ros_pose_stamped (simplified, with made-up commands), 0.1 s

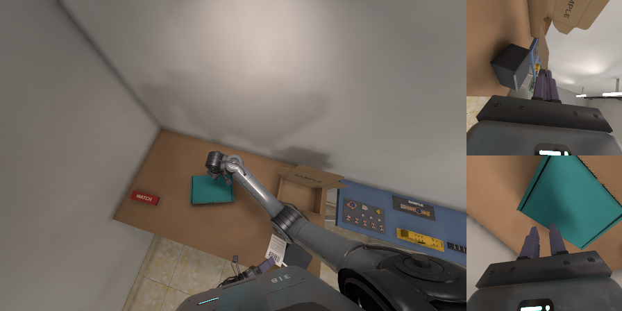R 437 7 150, 0 0 -100, -57 82 0, 24. L -3 -131 152, 25 -95 -18, 15 -15 98, 0. Base. Camera 214 -14 968, 35 -9 -93, -24 -97 0
right_pose: {position: {x: 0.4370, y: 0.0070, z: 0.1502}, orientation: {x: -0.296, y: 0.955, z: -0.001, w: 0.001}}
right_gripper: {position: 0.0236}
left_pose: {position: {x: -0.0032, y: -0.1314, z: 0.1524}, orientation: {x: 0.756, y: 0.141, z: 0.049, w: 0.638}}
left_gripper: {position: 0.0003}
base: {forward: 0.0000, left: 0.0000, turn_left: 0.000}

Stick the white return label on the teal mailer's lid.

right_pose: {position: {x: 0.4373, y: 0.0071, z: 0.1502}, orientation: {x: -0.296, y: 0.955, z: -0.001, w: 0.001}}
left_pose: {position: {x: 0.0451, y: -0.0998, z: 0.1546}, orientation: {x: 0.748, y: 0.174, z: 0.077, w: 0.635}}
left_gripper: {position: 0.0002}
